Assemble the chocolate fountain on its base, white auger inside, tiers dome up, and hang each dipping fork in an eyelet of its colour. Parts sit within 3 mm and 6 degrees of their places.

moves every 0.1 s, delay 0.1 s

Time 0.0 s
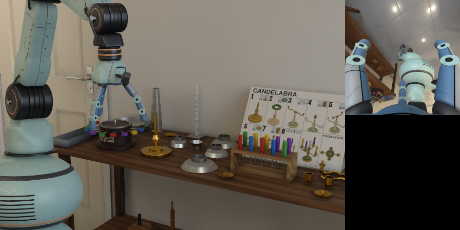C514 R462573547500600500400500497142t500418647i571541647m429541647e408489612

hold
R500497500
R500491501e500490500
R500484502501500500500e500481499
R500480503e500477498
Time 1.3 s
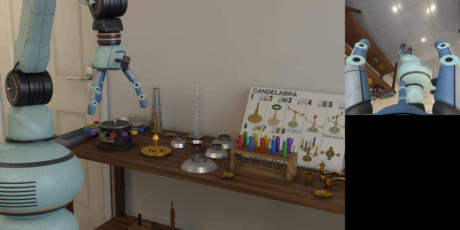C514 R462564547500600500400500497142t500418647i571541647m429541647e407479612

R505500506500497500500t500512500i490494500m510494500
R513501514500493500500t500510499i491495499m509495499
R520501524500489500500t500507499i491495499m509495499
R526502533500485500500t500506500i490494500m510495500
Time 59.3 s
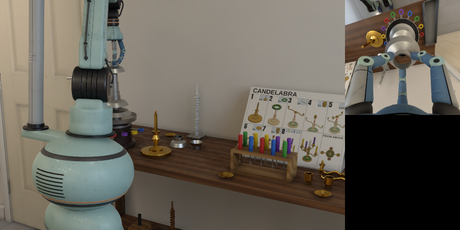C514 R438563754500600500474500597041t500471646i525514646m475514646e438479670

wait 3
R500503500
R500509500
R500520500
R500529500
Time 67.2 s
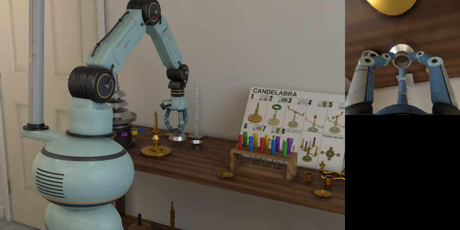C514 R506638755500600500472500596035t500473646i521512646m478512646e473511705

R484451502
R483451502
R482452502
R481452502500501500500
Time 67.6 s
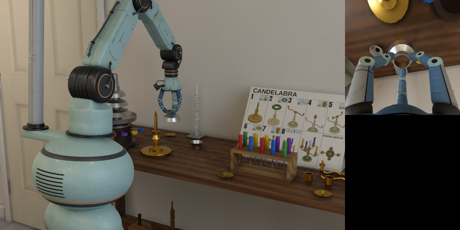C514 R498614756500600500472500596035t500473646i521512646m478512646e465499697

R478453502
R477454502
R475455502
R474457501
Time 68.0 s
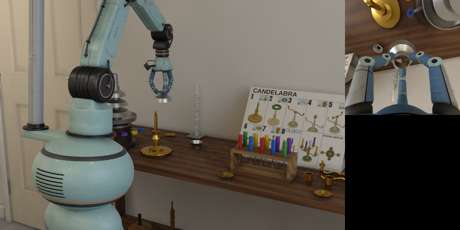C514 R489593756501600501473500596035t500473646i521512646m478512646e456490688

R471458501
R468459501
R465462500
R463466499
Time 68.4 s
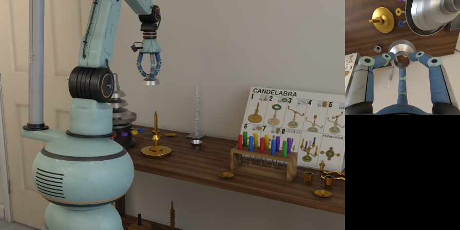C514 R475575757501600501473500596035t500473646i521512646m478512646e448484680

R459470499
R455475499
R452483498
R452491497
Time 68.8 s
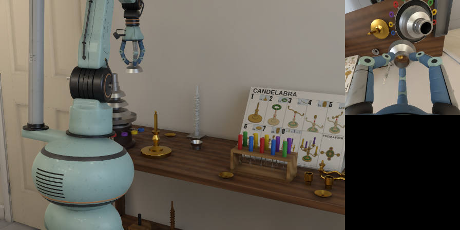C514 R456563756501600501473500596035t500473646i521512646m478512646e442480673

R458500496
R467506497
R479506498
R490503499
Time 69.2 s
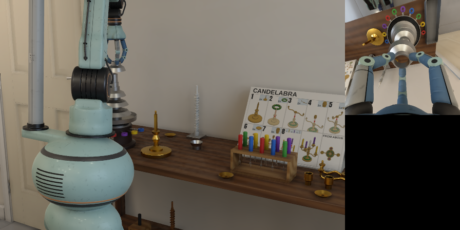C514 R439563754501600500473500596035t500473646i521512646m478512646e438479670

R496501500
hold
hold
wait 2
Ri485490493m514491494
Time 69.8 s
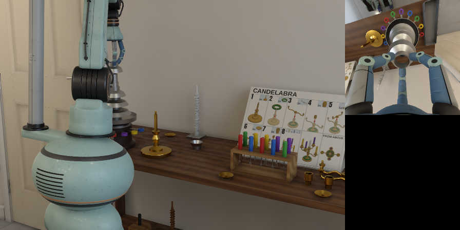C514 R438563754500600500473500596035t500473646i521512646m478512646e438479670

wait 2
R500503500
R500506501499500500500
R500511501
R500516501
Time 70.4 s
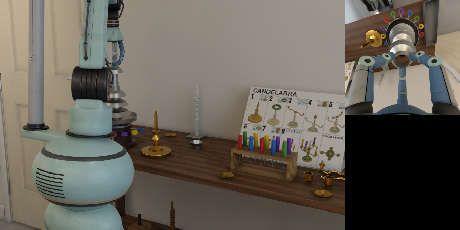C514 R438564754500600500473500596035t500473646i521512646m478512646e438479671

R500519500
R500520500
R500520500
R500519500
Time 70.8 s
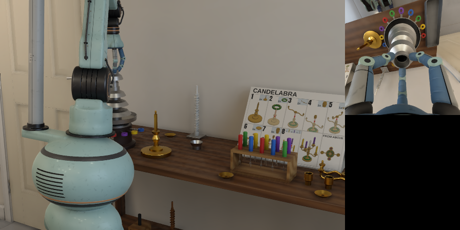C514 R438573755500600500473500596035t500473646i521512646m478512646e438480674

R500515500
R500510500
R500504500
hold
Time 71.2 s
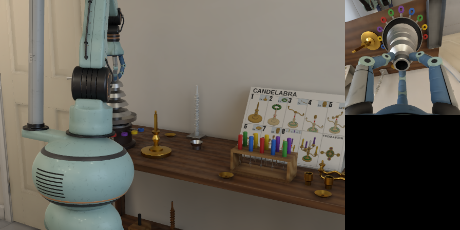C514 R438580755500600499473501596035t500473646i521512646m478512646e438481676

hold
R500501500t500510496i489493495m510493495
Rt500503499i496497499m504498499
Rt500499500i501500500m499501500
Rt500497500i503502500m497502500
Rt500496500i504502500m496502500
hold
Ri503502500m497502500
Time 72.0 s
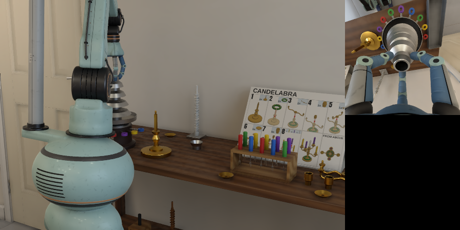C514 R438580755500600500473500596043t500469646i525514646m475514646e438481676

Ri503502500
Rm498501500
R500499500
hold
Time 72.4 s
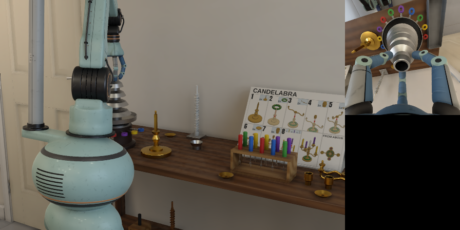C514 R438580755500600500473500596048t500468646i528516646m472516646e438481676

R500496500
R501492500500501500500t500505500i495497500m504498500
R505481502500502500500t500511500i490494500m510495500
R512472504500503500500t500511500i490494500
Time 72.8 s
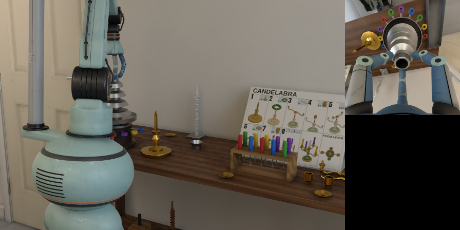C514 R438577755500600499474501597044t500471646i526515646m474515646e438481675

R527475509500506500500t500502500i499500500m501499500
R543483514501509500500t500504499i494497498m505497498
R551492517501512500500t500503500i497498500m504498500
R553499517501513499500m503498501
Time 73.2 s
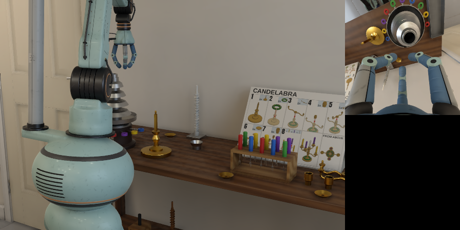C514 R449568758500600500482500598030t500477646i520512646m480512646e441481676

R554504517501513499500t500499501i501501501m500500501
R553506516501514499500t500504498i494497497m505497497
R553509516501514499500t500499500i499500500m501500500
R552511516501514499500t500503499i495497498m505497498
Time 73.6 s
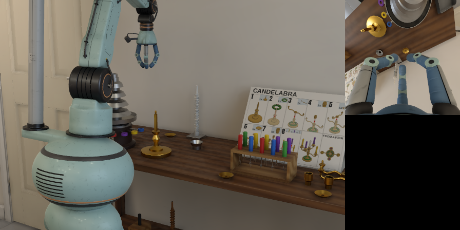C514 R476569767500600501505499600020t500482645i515509645m485509645e448486684

R552513517501515499500t500506498i492496497m508495497
R551515516502515499500t500508497i490494495m510494495
R551517516502514499500t500497501i504502502m496502502
R551518516502513499500t500494503
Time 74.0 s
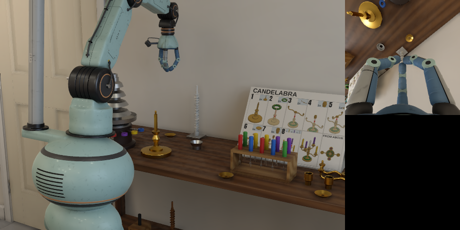C514 R496574773500600502525498597006t500487644i508505643m491505643e459495695

R550521516501512499500i508505504
R548521515501511499500
R542520512501510499500
R533517510502507499500
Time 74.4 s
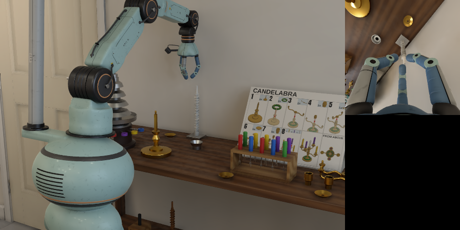C514 R520583780501600504544496590021t500481647i516509646m484509646e471509705

R521512507501504499500
R510506503
hold
R501500500
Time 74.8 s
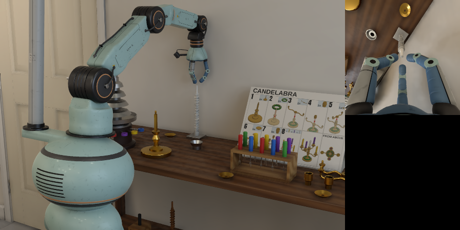C514 R528588783502600504549495587021t500481647i516510647m484509646e478519709

hold
R500500500500501500500
hold
hold
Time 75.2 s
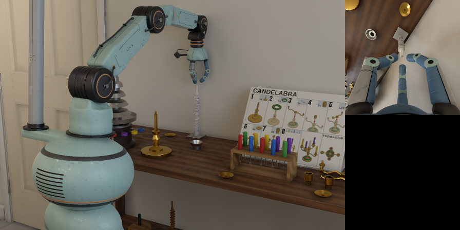C514 R529588783502600504550495587021t500481647i516510647m484509646e478519709

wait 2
R500503501
R500507501t500505500i496497500m503498501
R500514500
R499518500t500505500i496497500m504498500
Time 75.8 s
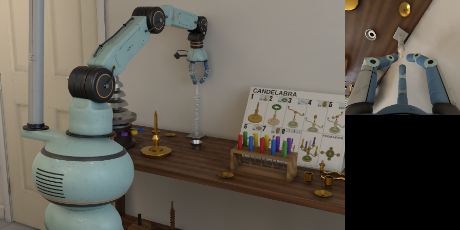C514 R528589783502600504550495587021t500481647i516510647m484509646e478519709

R499515500t500505500i495497500m505497500
R500509500t500505500i495498500m505497500
Rt500505500i495497500m505497500
R500501500t500506500i495497500m506497500
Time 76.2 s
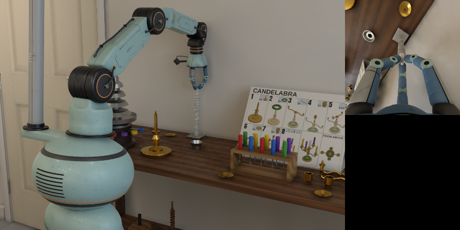C514 R528595783502600504549495587009t500488647i511506647m489506647e478520709

Rt500503499i496498498m504498498
R500501500t500505496i492496494m508495494
Rt500508494i488493491m512493491
R500499500
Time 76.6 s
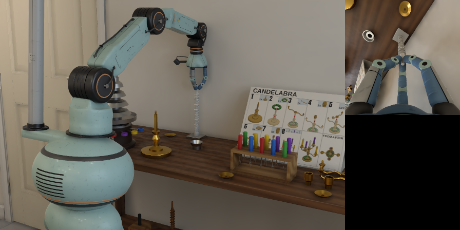C514 R528595783503600504549495587004t500491647i508505647m491505647e478520709

R500497500i489494494
R500491500
R500485500500499500500
R497476499500498500500
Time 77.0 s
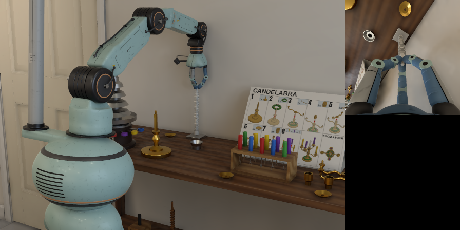C514 R528594783502600504549495587003t500491646i508504646m491505646e478520709

R492468499500497500500
R484461497500495500500
R478457496500493500500
R472455495500492500500
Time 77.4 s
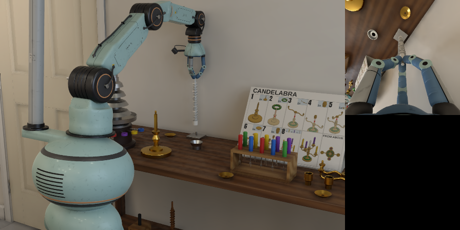C514 R525581782502600505545495589003t500491646i508504646m491505646e475514707

R468456494500491500500
R466456493500490500500
R464457492499489501500
R464460491499489501500
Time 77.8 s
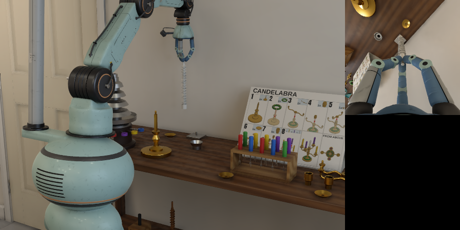C514 R511561780502600506532494594003t500491646i508504646m491505646e466503701

R463461491500489501500
R460461490500489500500
R459463489499489500500
R459465488499488501500
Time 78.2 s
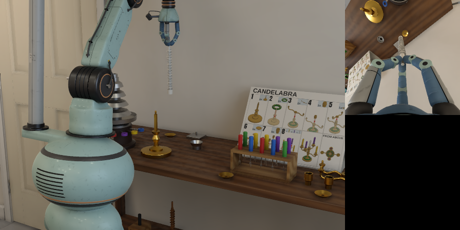C514 R494543775501600506516494599003t500491646i508504646m491505646e457494694

R458467488500488501500
R456468486500489500500
R455471485500489500500
R454474484500489501500
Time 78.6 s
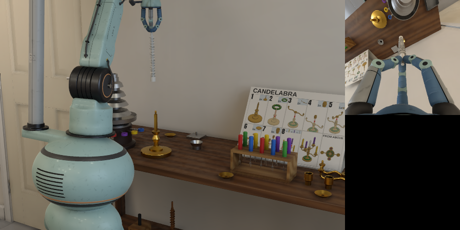C514 R475528770501600505498495600003t500491646i508504646m491505646e449487686

R454477483499490501500
R454481482500491501500
R455487482500492501500
R460492482500493500500
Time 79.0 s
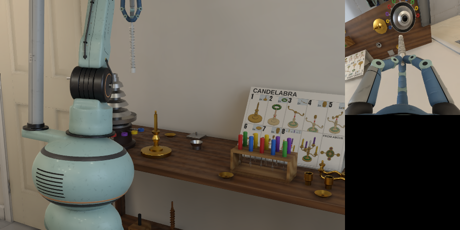C514 R455518762499600506483494598003t500491646i508504646m491505646e442482677

R466496484500495500500
R476500489500496501500
R485502493
R492501496499499501500
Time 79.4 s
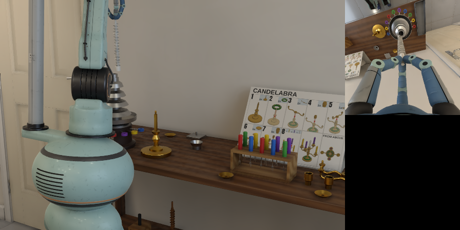C514 R441516756500600506475494597003t500491646i508504646m491505646e438479669

R496500498
hold
hold
hold
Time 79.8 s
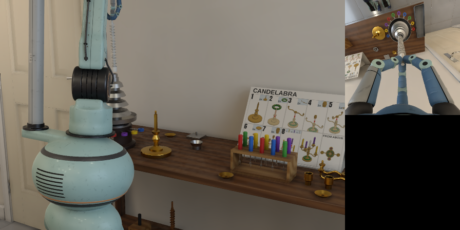C514 R438517754499600505474495596003t500491646i508504646m491505646e438478668

hold
hold
hold
hold
